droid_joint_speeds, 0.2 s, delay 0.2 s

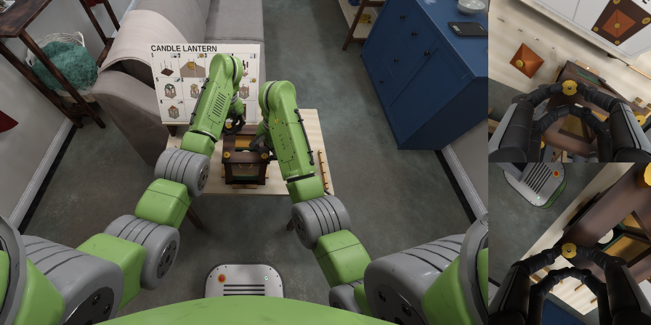R joints -15 -7 68 50 123 144 93, 510 -86 1009, 0 0 -100, 70 71 0, 18, tips 18 -17 146, 18 16 146, -18 5 142, -18 -5 142. L joints -16 27 42 34 133 130 -96, 615 48 1010, 0 0 -100, 42 -91 0, 18, tips 19 16 146, 18 -17 146, -18 -5 141, -18 5 141. Torso joints 816. Base. Camera 102 -1 1646, 50 0 -87, 0 -100 0

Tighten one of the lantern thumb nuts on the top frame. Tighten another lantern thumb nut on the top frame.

[0.02, 0.02, -0.12, 0.17, -0.13, 0.17, 0.68, 0.98, 0.000, 0.000, 0.000, 0.000, 0.000, 0.000, 0.000, 0.000, 0.000, 0.000, 0.000, 0.000, 0.00, 0.00, 0.00, 0.00, 0.00, 0.00, 0.00, 0.98, 0.000, 0.000, 0.000, 0.000, 0.000, 0.000, 0.000, 0.000, 0.000, 0.000, 0.000, 0.000, 0.000, 0.000, 0.000, 0.00]
